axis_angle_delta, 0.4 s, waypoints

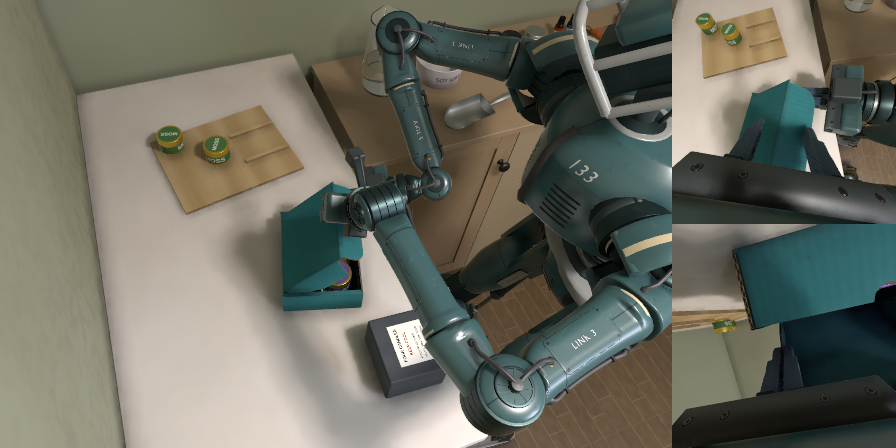R 489 -96 101, 98 -3 -21, 3 100 -1, 2. L 478 -17 167, 18 -57 -80, -98 0 -22, 55. Base. Camera 574 590 961, -9 -59 -80, -100 9 4

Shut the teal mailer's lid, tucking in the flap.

right position: 0.1 0.0 0.1; rotation: -0.26 0.90 -0.36 1.4; gripper: 0.0
left position: 0.3 -0.1 -1.3; rotation: 0.59 0.65 -0.47 0.6; gripper: 5.6
base: 0.0 0.0 0.0
